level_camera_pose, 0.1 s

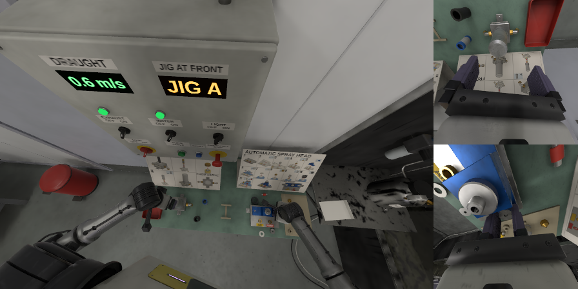R 334 889 10, -1 100 0, 28 0 96, 23. L -239 694 56, 0 100 0, -95 0 32, 94. Base. Camera 939, 0 90 44, 100 0 0
R583722252499600500528500596023 L440673264500600500405500532094 B500500500

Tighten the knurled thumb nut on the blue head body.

R583722252500600500528500596038
